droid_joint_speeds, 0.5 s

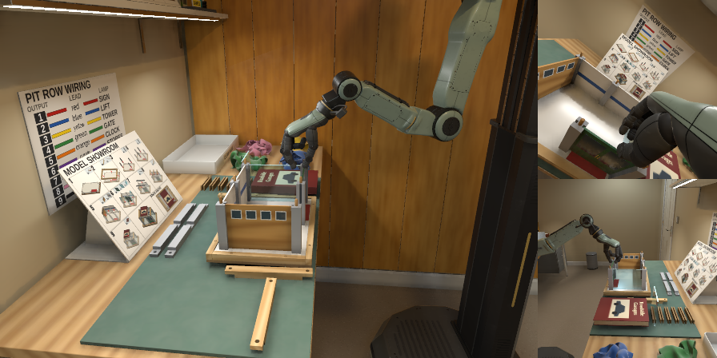R joints -17 5 114 -14 -82 19, 585 124 204, 4 -1 -100, 100 -8 4, 15, tips 19 39 149, 31 73 150, 8 74 150, -13 48 79. Torso joints 844. Base. Camera 575 1248 581, 9 -93 -36, -100 -8 -3

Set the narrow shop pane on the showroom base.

[0.48, 0.29, -0.26, 0.31, -0.02, -0.43, 0.96, 0.001, 0.007, -0.002, -0.001, -0.006, -0.003, -0.001, -0.007, -0.001, 0.000, 0.000, -0.003, 0.000, 0.000, 0.000, 0.000]
